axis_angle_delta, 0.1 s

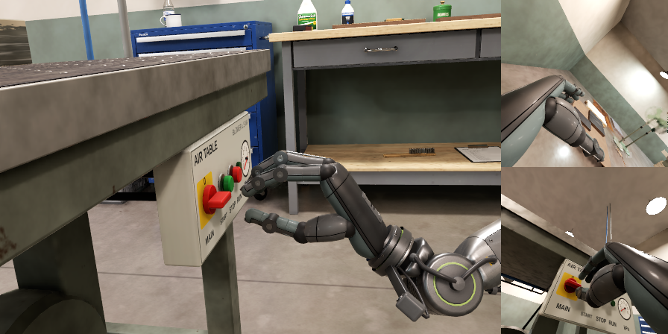R 561 -772 671, 71 -71 -5, -6 -13 99, 17, tips 17 38 148, 25 72 149, 4 75 149, -15 68 145, -33 70 130. L 539 452 759, 99 -8 -8, -9 -99 -8, 114, tips 18 13 147, 25 -124 148, 5 -124 149, -15 -125 145, -33 -123 122. Camera 855 -293 864, -50 -83 -25, -85 53 -6

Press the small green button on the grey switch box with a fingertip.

right position: -3.3 0.4 -1.4; rotation: 0.50 0.86 0.10 9.7; gripper: 2.6; thumb: 0.0 -0.4 0.1; index: 0.0 0.6 0.0; middle: 0.0 0.4 0.0; ring: 0.0 1.0 0.0; little: 0.0 0.9 0.0
left position: 0.0 0.0 0.0; rotation: -0.72 -0.59 0.36 0.1
